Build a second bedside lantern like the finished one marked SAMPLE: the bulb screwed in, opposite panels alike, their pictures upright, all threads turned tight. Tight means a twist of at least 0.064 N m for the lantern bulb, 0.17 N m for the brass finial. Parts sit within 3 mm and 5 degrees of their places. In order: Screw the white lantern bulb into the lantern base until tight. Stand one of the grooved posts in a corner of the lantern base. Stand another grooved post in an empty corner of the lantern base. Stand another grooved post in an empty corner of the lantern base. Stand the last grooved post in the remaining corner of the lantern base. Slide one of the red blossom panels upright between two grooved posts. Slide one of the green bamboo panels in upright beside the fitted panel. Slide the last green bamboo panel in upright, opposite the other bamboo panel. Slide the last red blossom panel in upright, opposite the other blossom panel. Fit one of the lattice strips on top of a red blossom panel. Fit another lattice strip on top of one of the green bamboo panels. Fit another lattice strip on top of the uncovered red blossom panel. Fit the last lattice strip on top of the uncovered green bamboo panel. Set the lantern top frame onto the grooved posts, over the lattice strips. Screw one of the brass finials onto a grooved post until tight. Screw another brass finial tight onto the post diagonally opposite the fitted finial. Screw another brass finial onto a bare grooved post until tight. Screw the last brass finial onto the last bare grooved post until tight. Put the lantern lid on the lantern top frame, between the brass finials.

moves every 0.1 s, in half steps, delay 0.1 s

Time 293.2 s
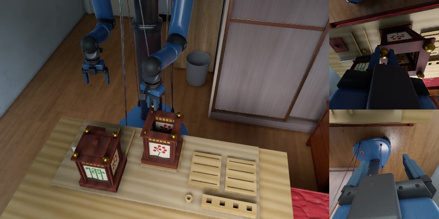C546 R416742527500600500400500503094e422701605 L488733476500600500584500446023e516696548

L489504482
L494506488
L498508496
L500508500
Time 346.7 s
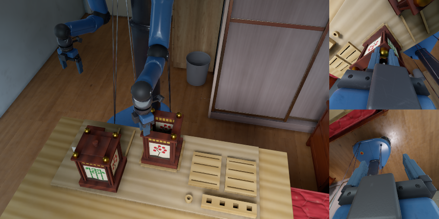C546 R377745558500600500409500540094e412703628 L480736443500600500462500592024e494693520

L501508502500616500500
L501508502501616502500
L500508500501618502500
L500508500500616500500
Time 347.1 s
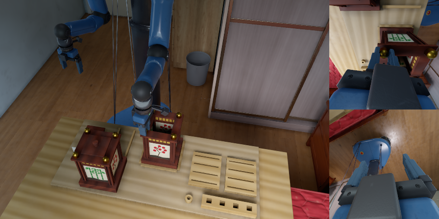C546 R377745558500600500409500540094e412703628 L480736443499600500548500588024e494693520

L500508500500616500500
L500508500500612500500
L500508500500590500500
L500508500501562502500
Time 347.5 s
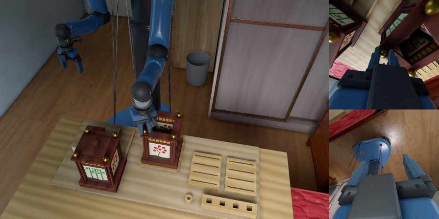C546 R378744558500600500409500540094e412703628 L480736443500600500597500522024e493693520

L500508500501534502500
hold
hold
L500508500500500500510
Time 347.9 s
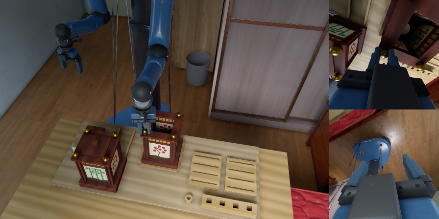C546 R378744558500600500409500540094e412703628 L480736443500600500600500501024e494693520

L500508500500500500507
hold
hold
L500500500500494500500
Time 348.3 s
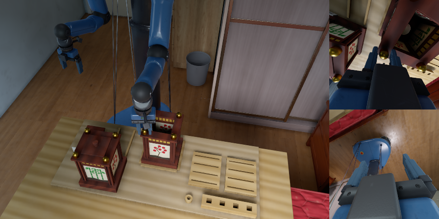C546 R378745558500600500409500540094e412703628 L480738443500600500600500501033e494693520

L501498502500460500500
L501496502500424500500
L501498502500400500500
L500498500500390500500
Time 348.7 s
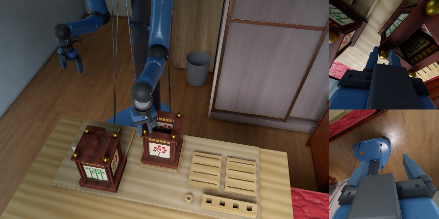C546 R378744558500600500409500540094e412703628 L480737443500600500592500540031e494693520

L500498500500386500500
L500498500500384500500
L500498500500384500500
L500498500500384500500
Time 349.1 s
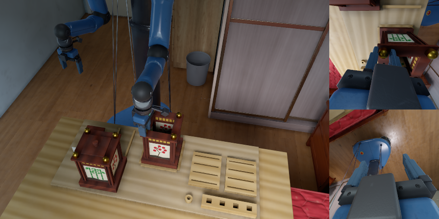C546 R378745558500600500409500540094e412703628 L480737443499600500527500596031e494693521

L500498500502384499500
L500498500502384499500
L500498500500384500500
L500498500500384500500
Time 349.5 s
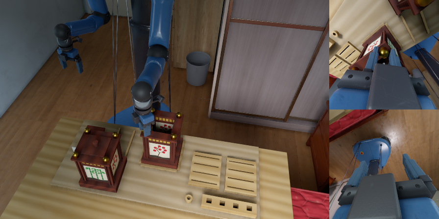C546 R378745558500600500409500540094e412703628 L480737443500600500442500581031e494693520

L500498500500384500500
L500500500500384500500
L500500500500384500500
L501500502502386499500
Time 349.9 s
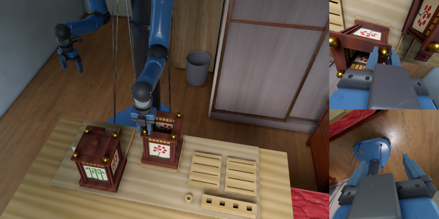C546 R378745558500600500409500540094e412703628 L480737443500600500400500505031e494693520

L500500500500384500500
L500500500500384500500
L500498500500384500500
L500498500500384500500
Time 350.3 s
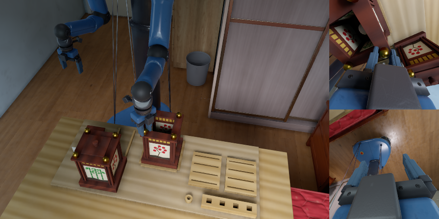C546 R378745558500600500409500540094e412703628 L480737443500600500433500426031e494693520

L498500501500384500500
L500500500500386500500
L500500500500386500500
L500500500500384500500
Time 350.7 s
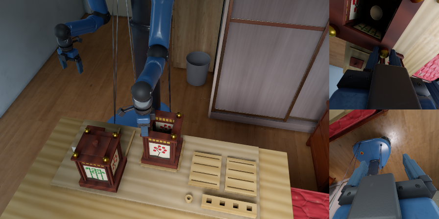C546 R378745558500600500409500540094e412703628 L480737443500600500516500401031e494693520

L501500502500384500500
L501498502500388500500
L500498500500412500500
L500500500500440500469
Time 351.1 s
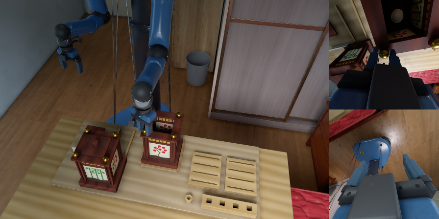C546 R378745558500600500409500540094e412703628 L480736443499600500585500447031e494693520

L500500500500468500500
hold
hold
hold
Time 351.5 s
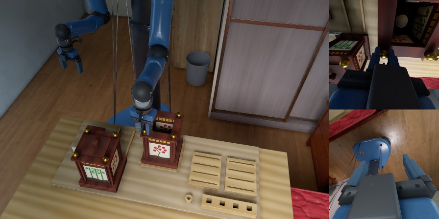C546 R378745558500600500409500540094e412703628 L480737443499600500594501466023e494693520

hold
L500500500500508500500
L500500500500540500500
L500502500500576500500
L500504500500598500500
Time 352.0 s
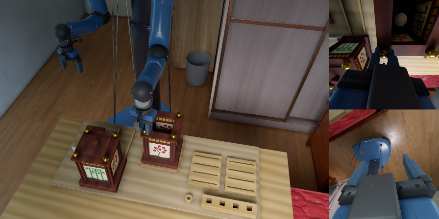C546 R378745558500600500409500540094e412703628 L480737443499600500588501453023e494693520

L500506500500610500500
L498508501500616500500
L498508501500616500500
L500508500500616500500
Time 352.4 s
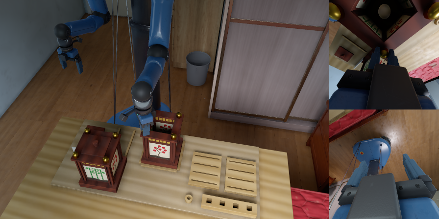C546 R378744558500600500409500540094e412703628 L480737443500600500526500403023e494693520

L500508500501616502500
L500508500501616502500
L501508502498616501500
L501508502498616501500
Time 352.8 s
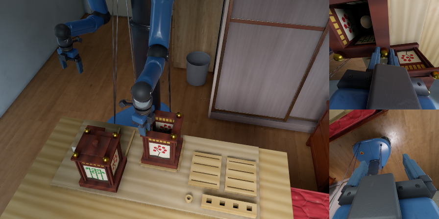C546 R378745558500600500409500540094e412703628 L480737443500600500441500419023e494693520

L501506502500616500500
L501506502500616500500
L500508500500616500500
L501508502500614500500
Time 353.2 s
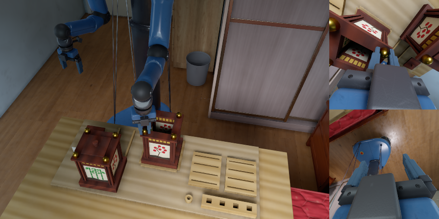C546 R377745558500600500409500540094e412703628 L480737443500600500400500496023e494693521

L501508502502614499500
L501506502502616499500
L501506502500616500500
L501506502500616500500
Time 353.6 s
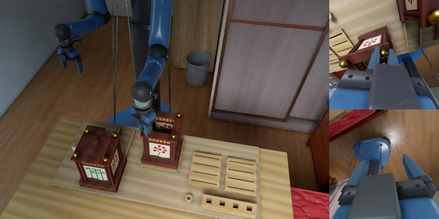C546 R377745558500600500409500540094e412703628 L480737443500600500434500575023e494693520

L501506502500616500500
L502506499500616500500
L502506499500616500500
L502506499500616500500
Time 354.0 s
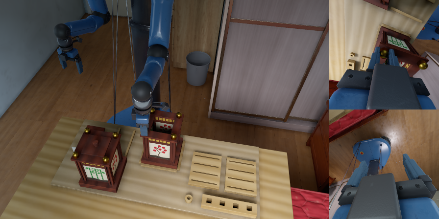C546 R377745558500600500409500540094e412703628 L480737443500600500517500599023e494693520

L500506500500616500500
L500506500500616500500
L500506500500612500500
L500506500501588502500
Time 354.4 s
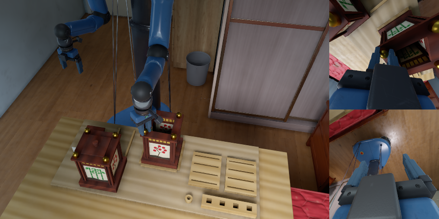C546 R378744558500600500409500540094e412703628 L480737443500600500587500549023e494693520

L500506500501560502500
L500506500500532500500
hold
hold
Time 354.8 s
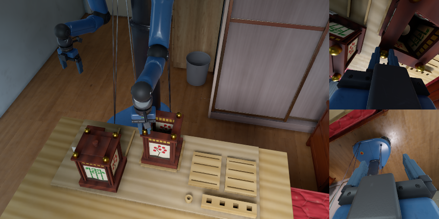C546 R378744558500600500409500540094e412703628 L480737443500600500600500502023e494693520

L500506500500500500510
L500506500500500500508
hold
hold
L500502500500492500500
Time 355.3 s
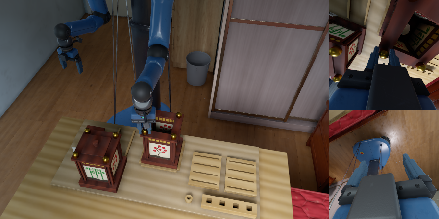C546 R378745558500600500409500540094e412703628 L480737443500600500600500501033e494693520

L500500500500460500500
L500498500500424500500
L500496500500400500500
L501498502500390500500
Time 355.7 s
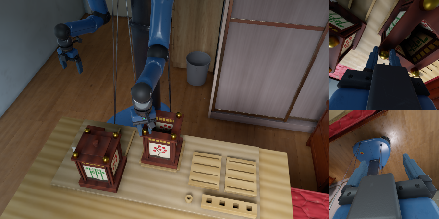C546 R378744558500600500409500540094e412703628 L480738443500600501595500531031e494693520

L500498500500386500500
L500498500500384500500
L500498500500382500500
L500498500500384500500
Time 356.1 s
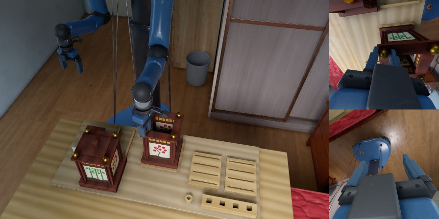C546 R378745558500600500409500540094e412703628 L480737443499600500538500593031e494693520

L500498500502384499500
L500498500502384499500
L500498500500384500500
L500498500500384500500
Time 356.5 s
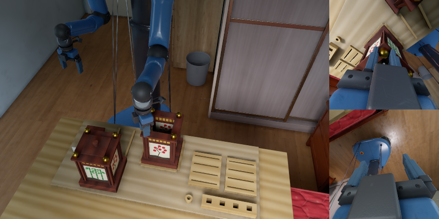C546 R378745558500600500409500540094e412703628 L480737443500600500451499587031e494693520

L501498502500384500500
L500498500500386500500
L500500500502386499500
L500500500502384499500
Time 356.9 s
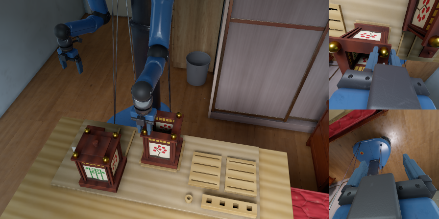C546 R378745558500600500409500540094e412703628 L480737443500600500401500517031e494693521

L500500500500384500500
L500500500500384500500
L500500500500384500500
L500498500500384500500
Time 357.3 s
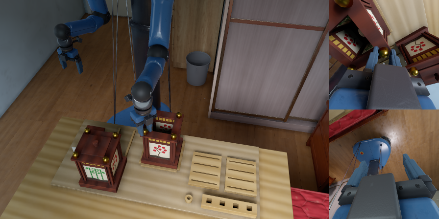C546 R378745558500600500409500540094e412703628 L480737443500600500425500434031e494693520

L501500502500384500500
L501500502500384500500
L500500500500384500500
L500498500500384500500
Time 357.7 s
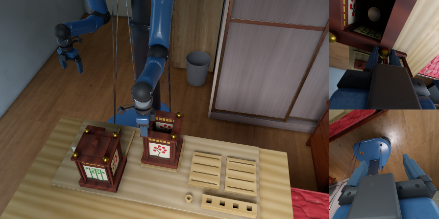C546 R378745558500600500409500540094e412703628 L480737443499600500505500400031e494693520

L500498500500386500500
L500500500502390499500
L500500500502412499500
L500500500500440500469
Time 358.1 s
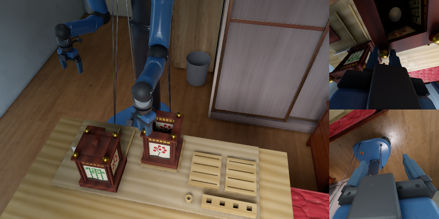C546 R378745558500600500409500540094e412703628 L480737443499600501580501440031e494693520

L500500500500468500500
hold
hold
hold
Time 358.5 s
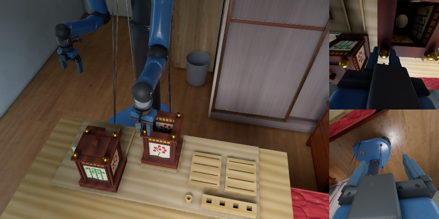C546 R378745558500600500409500540094e412703628 L480737443499600501594501466024e494693520

hold
L498500501500506500500
L498500501500540500500
L500502500498576501500
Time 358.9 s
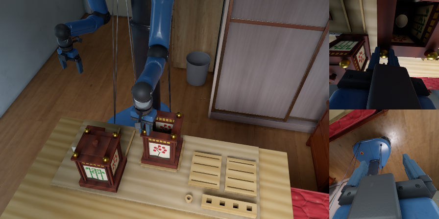C546 R378745558500600500409500540094e412703628 L480737443499600501593501464024e494693520

L500504500498598501500
L500506500500610500500
L500508500500616500500
L500508500500618500500
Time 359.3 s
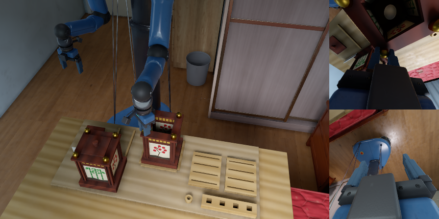C546 R378744558500600500409500540094e412703628 L480737443500600500547500412024e494693520

L500508500500616500500
L500508500500616500500
L501508502501616502500
L501508502501616502500
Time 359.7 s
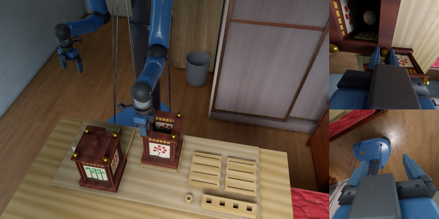C546 R378745558500600500409500540094e412703628 L480737443500600500460500408024e493693520

L500508500501616502500
L500508500500616500500
L500508500498616501500
L501508502501616502500
